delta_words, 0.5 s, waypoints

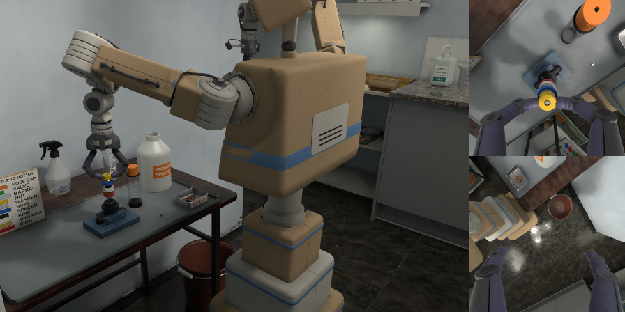R 54 244 1445, 0 100 0, -21 0 98, 126, tips 0 -74 146, 0 74 147. L -371 482 1063, 0 100 0, 98 0 21, 20, tips 0 20 129, 0 -17 130. Base. Camera 645, 1 35 94, 100 -2 0

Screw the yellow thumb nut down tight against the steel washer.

R right 0i500500500 L right 1 away 1 ccw 7 open 7t500504500i500496500 B500500500
